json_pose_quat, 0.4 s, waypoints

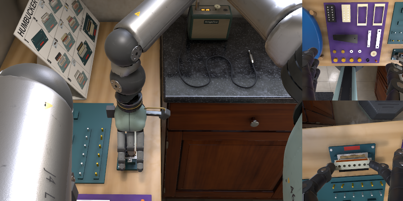R 411 -331 57, 0 1 -100, -8 100 1, 65, tips 0 -43 145, 23 86 142, 0 39 146, -23 83 143. L 485 -27 256, 0 0 -100, 0 -100 0, 126, tips 0 76 145, 23 -74 147, 0 -74 147, -23 -74 147. Base. Camera 311 150 769, 7 -66 -75, -100 -10 0
{"right": {"position": [0.411, -0.331, 0.057], "rotation": [0.001, -0.042, 0.999, 0.003], "gripper": 0.065, "thumb": [0.000, -0.043, 0.145], "index": [0.023, 0.086, 0.142], "middle": [0.000, 0.039, 0.146], "ring": [-0.023, 0.083, 0.143]}, "left": {"position": [0.485, -0.027, 0.256], "rotation": [0.001, -1.000, 0.000, 0.001], "gripper": 0.126, "thumb": [0.000, 0.076, 0.145], "index": [0.023, -0.074, 0.147], "middle": [0.000, -0.074, 0.147], "ring": [-0.023, -0.074, 0.147]}, "base": [0.000, 0.000, 0.000]}

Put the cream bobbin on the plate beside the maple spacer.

{"right": {"position": [0.408, -0.329, 0.056], "rotation": [-0.001, -0.047, 0.999, 0.005], "gripper": 0.050, "thumb": [0.000, -0.037, 0.144], "index": [0.023, 0.091, 0.138], "middle": [0.000, 0.030, 0.145], "ring": [-0.023, 0.082, 0.143]}, "left": {"position": [0.485, -0.028, 0.256]}}
